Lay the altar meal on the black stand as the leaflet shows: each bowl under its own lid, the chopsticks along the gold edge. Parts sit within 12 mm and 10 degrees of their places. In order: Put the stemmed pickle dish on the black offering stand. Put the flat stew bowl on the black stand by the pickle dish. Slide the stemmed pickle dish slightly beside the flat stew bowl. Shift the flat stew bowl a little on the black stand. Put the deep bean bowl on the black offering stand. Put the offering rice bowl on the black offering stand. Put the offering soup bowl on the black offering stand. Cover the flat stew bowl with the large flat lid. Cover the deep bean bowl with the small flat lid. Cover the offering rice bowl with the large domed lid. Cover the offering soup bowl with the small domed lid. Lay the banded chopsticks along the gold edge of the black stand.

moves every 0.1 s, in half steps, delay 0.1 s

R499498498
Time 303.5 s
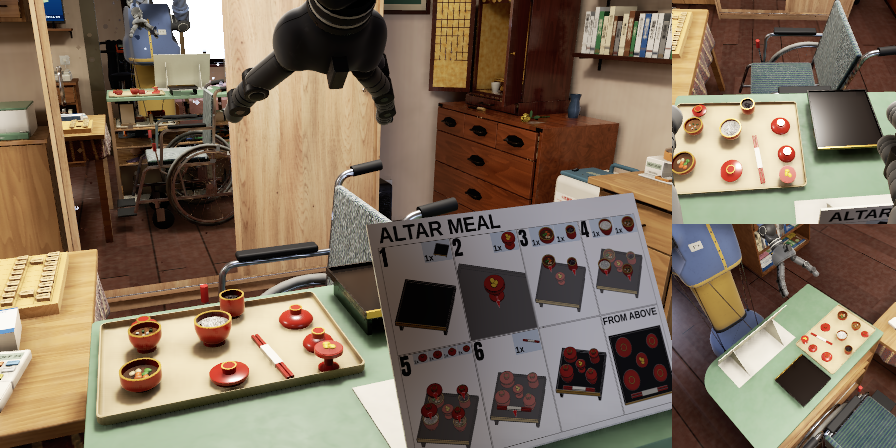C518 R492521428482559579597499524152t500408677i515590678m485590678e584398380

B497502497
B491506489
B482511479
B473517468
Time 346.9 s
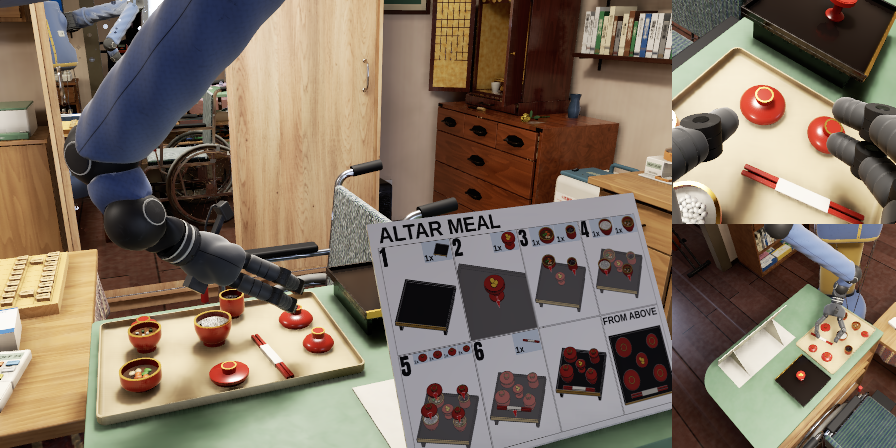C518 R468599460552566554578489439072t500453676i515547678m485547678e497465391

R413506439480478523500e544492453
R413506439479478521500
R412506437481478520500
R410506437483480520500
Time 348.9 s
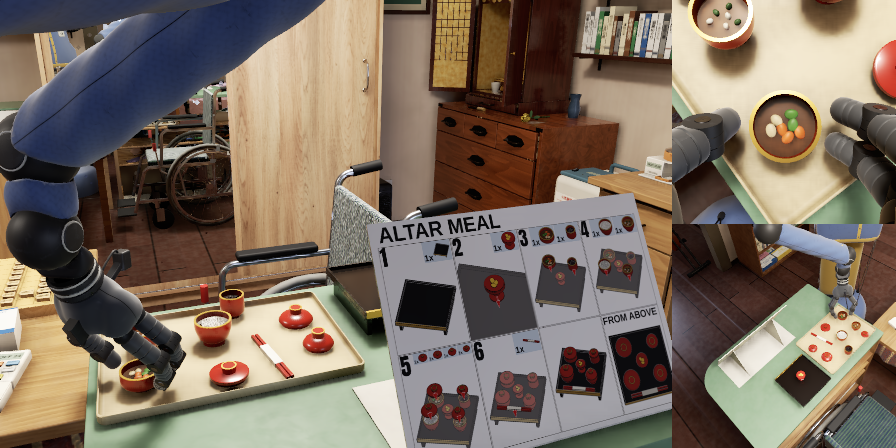C518 R429614432515589543594500467069t500454676i515545678m485545678e504474386

hold
hold
hold
R498498499t500505500i500495500m500495500
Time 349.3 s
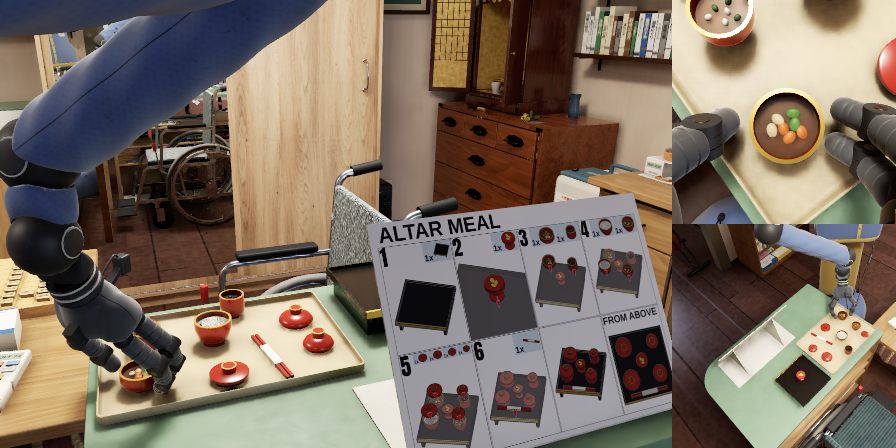C518 R429614432515589544594500467069t500454676i515545678m485545678e504474386

hold
Rm500495500
Rt500505500i500495500m500495500
Rt500505500i500495500m500495500
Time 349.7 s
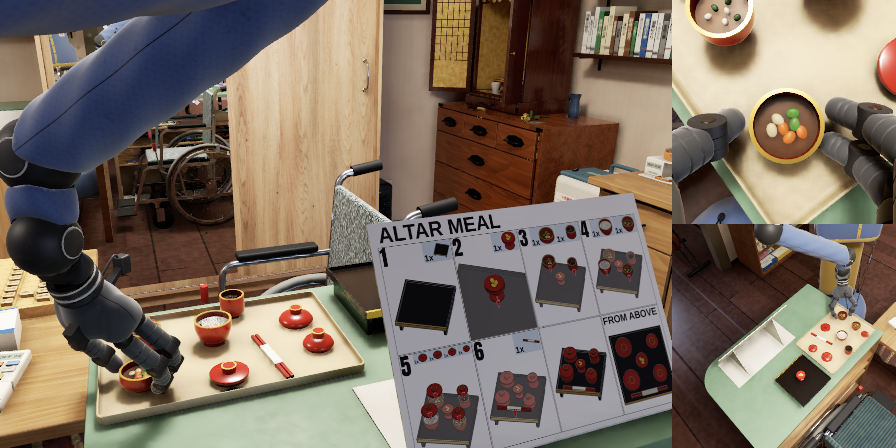C518 R429614432515589544594500467059t500459676i515540678m485540678e504474386

Rt500505500m500495500
Rt500505500i500495500m500495500
Rt500499500i500496500m500499500
Rt500501500i500500501
Rt500504499i500499500m500497499
R498498499t500508498i500497499m500495499
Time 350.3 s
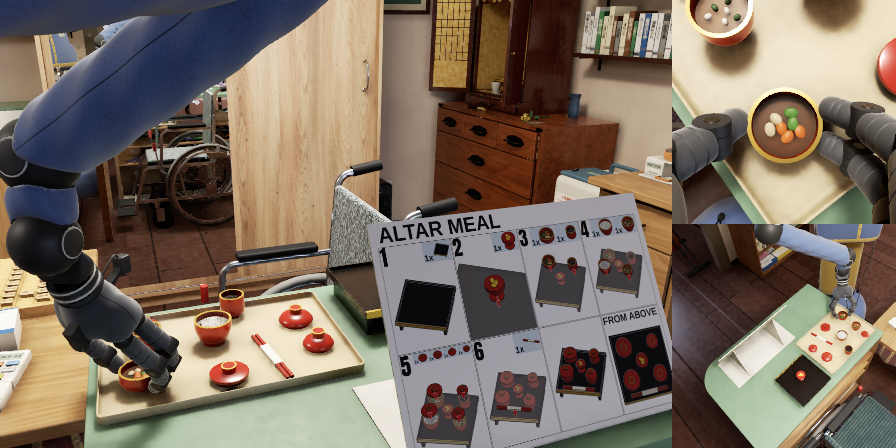C518 R429614432515589543594500467052t500462677i515537678m485537678e504474386

Rt500509498i500495499m500494499
R498486499i500495499m500494499
R498466501i500494499m500493499
R509446510500502500500
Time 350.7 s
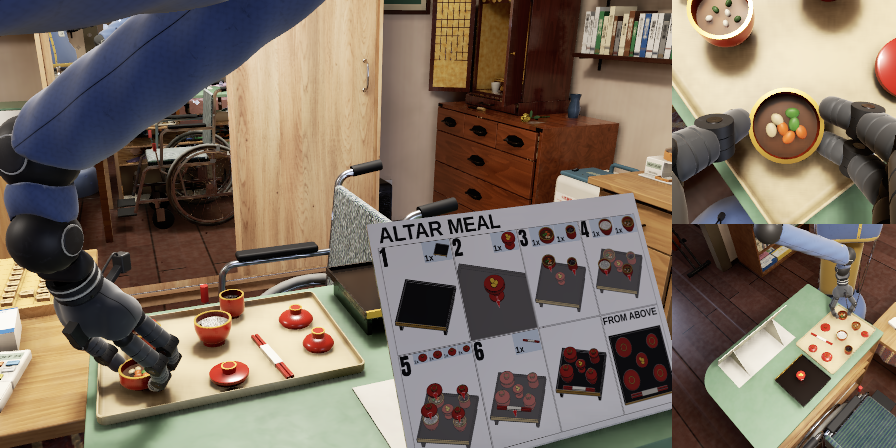C518 R429611432515589544594500467050t500464676i515536678m485536678e505472385

R527436527500506500500
R547440546500512500500e521454458
R565454562500518500500e520468463
R574468574500520500500e518484470
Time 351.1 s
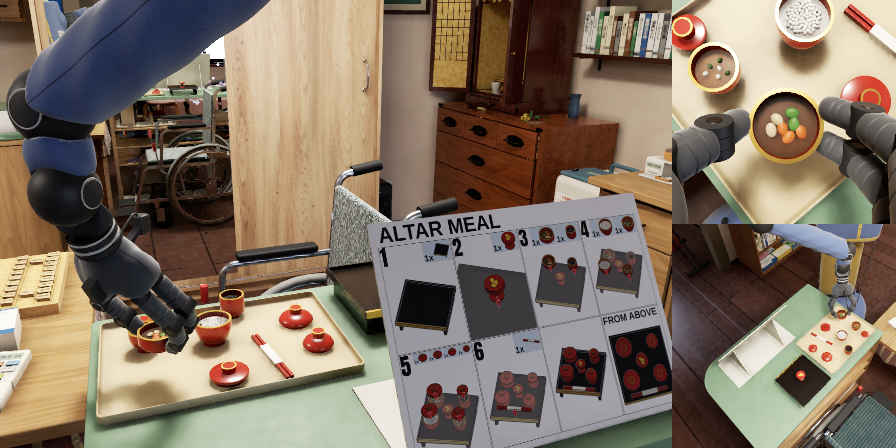C518 R439599441518589542591501459050t500464676i515536678m485536678e508462378

R579478576499522498500
R579482576501524498500
R579486574502528499500
R579490574502528499500e499508504
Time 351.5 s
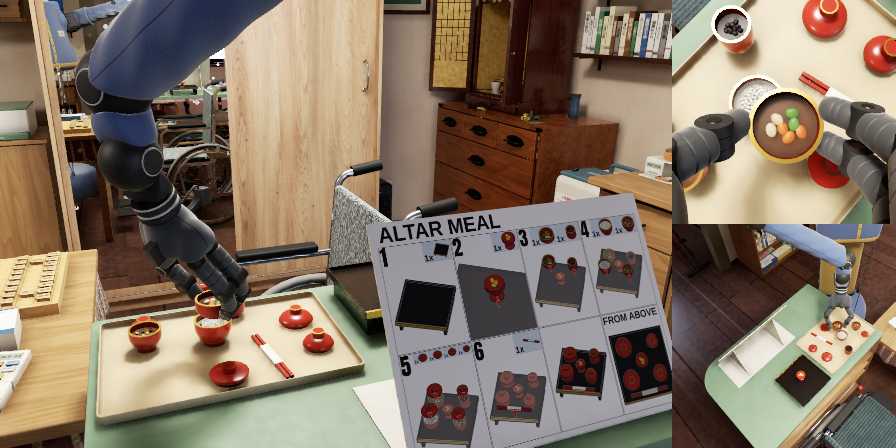C518 R456596458525589538582501443050t500464676i515536678m485536678e510462375

R579492576501528498500e493508512
R579494576501528498500e489516520
R579496576501528498500e488518522
R579498574501528498500e483520528
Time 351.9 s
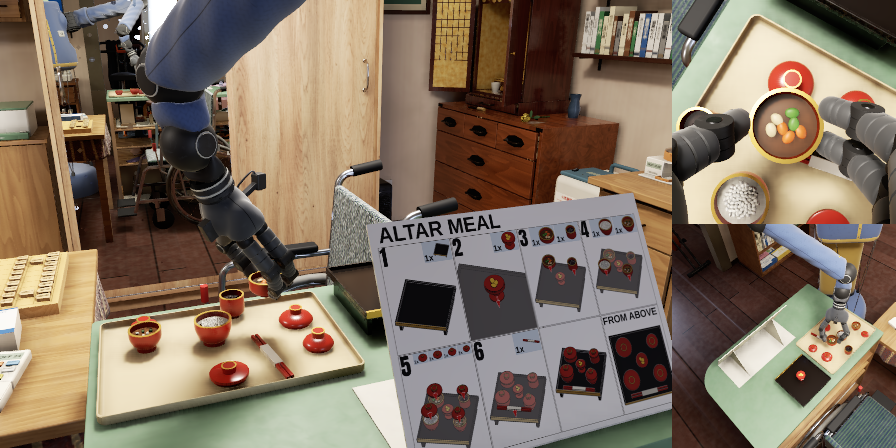C518 R474595475533589531569500427050t500464676i515536678m485536678e508463379

R579498574502528499500e482526530
R579498576502526499500e479528534
R579498576501524498500
R576500573501522498500
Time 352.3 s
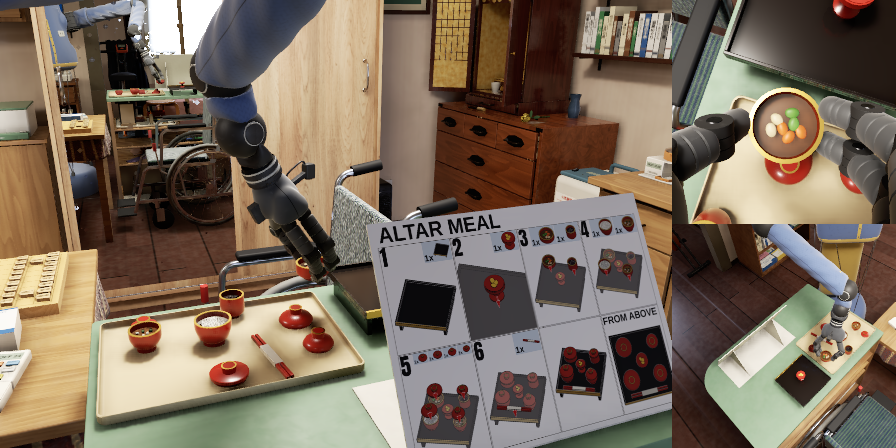C518 R492596492538589524553500415050t500464676i515536678m485536678e503468386

R571500570501520498500
R562498561501516498500
R547498546503510497500
R530496529503506497500
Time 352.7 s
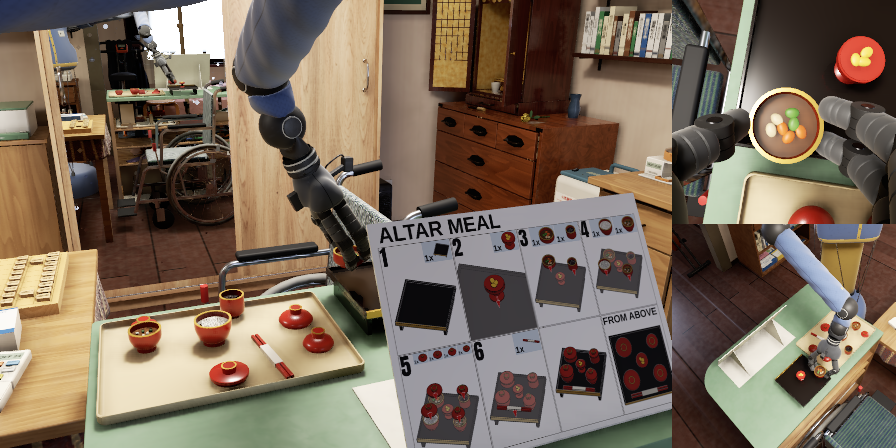C518 R507596505541589519542500409050t500464676i515536678m485536678e497474393

R510496512
hold
hold
hold
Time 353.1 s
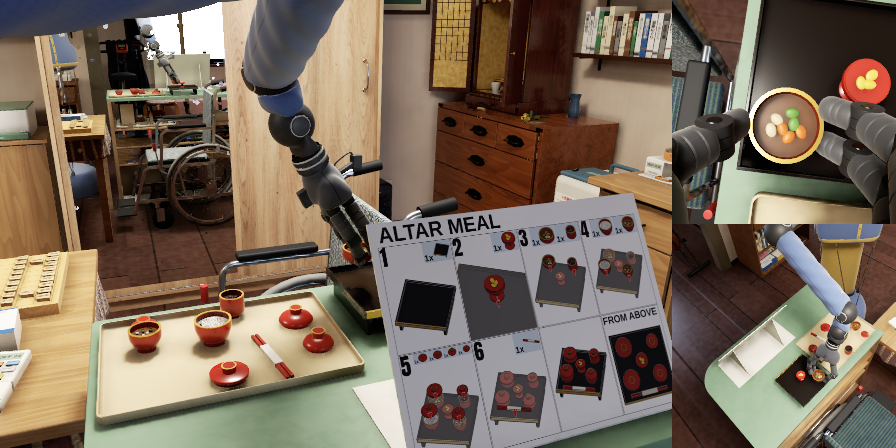C518 R508596506542589519541501409050t500464676i515536678m485536678e496475394

hold
hold
R496498499
hold
R498498499
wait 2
R500496485500494500500
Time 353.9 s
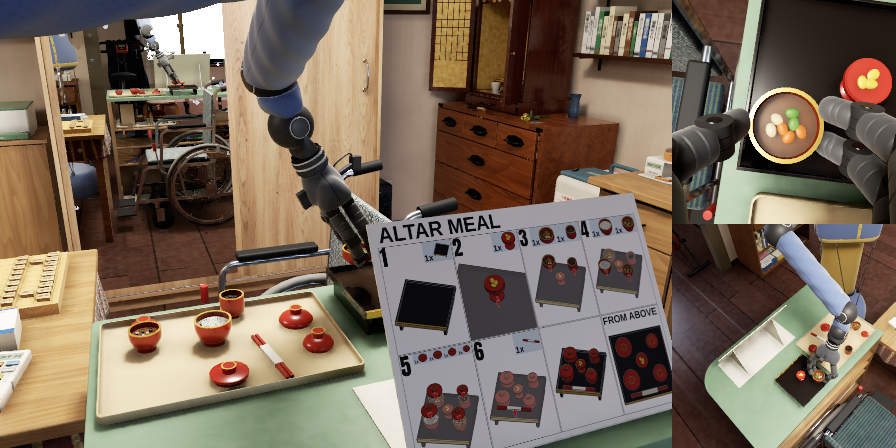C518 R508596507542589520541501409050t500464676i515536678m485536678e496475394

R501496470500488500500
R505496463500484500500e542504460
R504498463500480500500e549514454
R505500461499478502500e551516449
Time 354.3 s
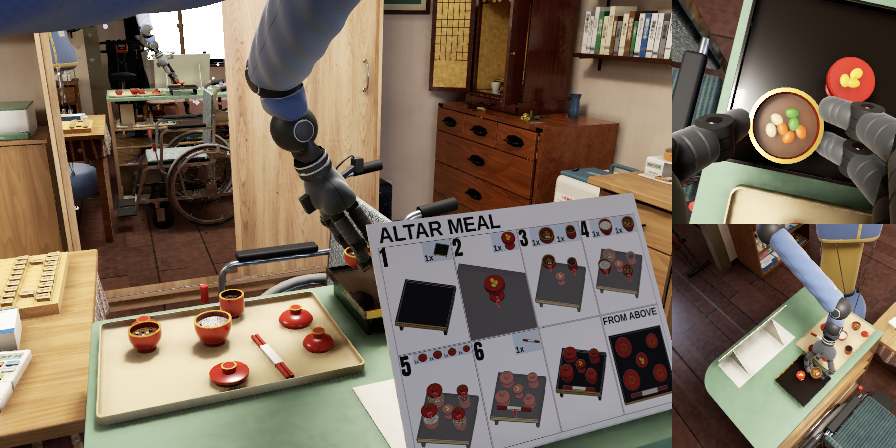C518 R509596500540589524551501414050t500464676i515536678m485536678e505474385

R506502458498476501500e546502446
R504504459500476500500
R503504461500478500500
R503514468501482502500
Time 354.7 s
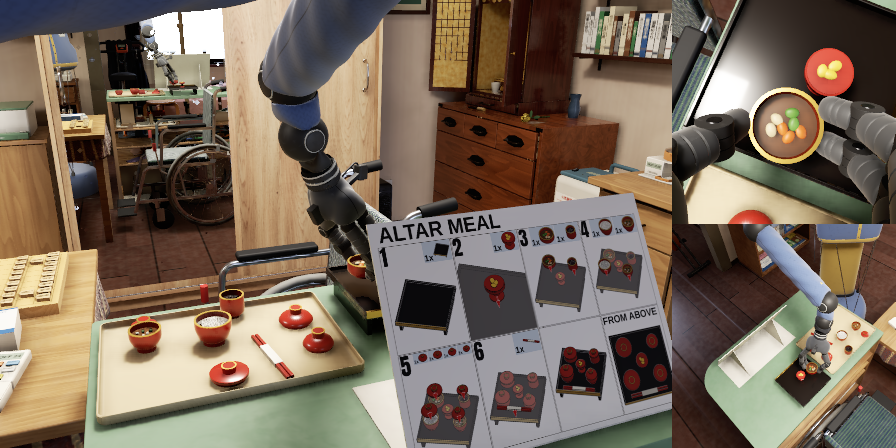C518 R511598491535589530565500424050t500464676i515536678m485536678e515473374

R502522479501488502500
R501526489500494500500
R497522497
R498510499
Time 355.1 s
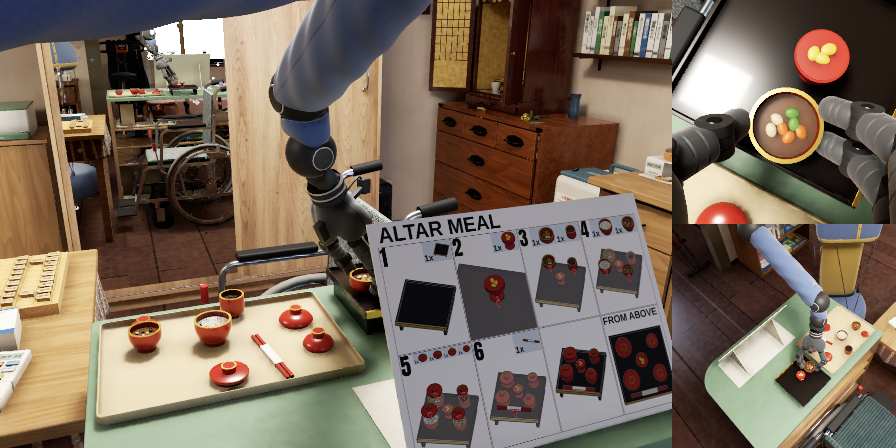C518 R512603489533589532570500428050t500464676i515536678m485536678e518476371

R498500499
hold
hold
Rt500505499i500495499m500495499
Rt500502500i500498500m500498500
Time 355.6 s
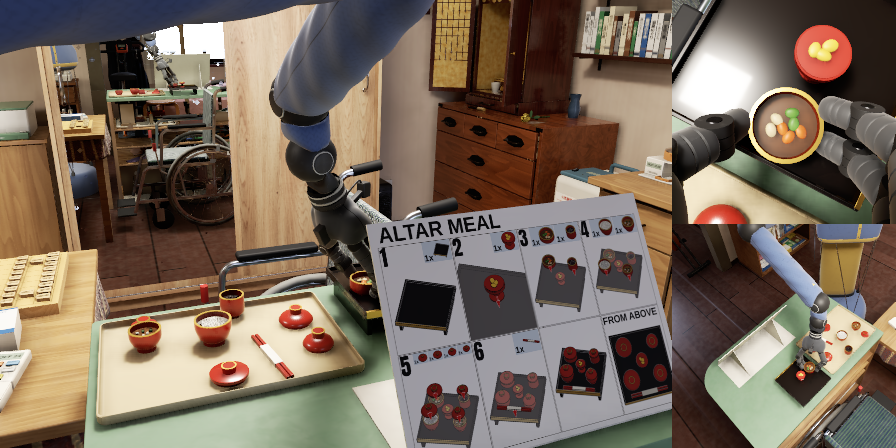C518 R512604489533589532570500428050t500463676i515536678m485536678e518476371

Rt500499500i500501500m500501500
Rt500498500i500502500m500502500
Rt500497500i500504500m500504500
Rt500496500i500505500m500505500
Rt500493500i500507500m500507500
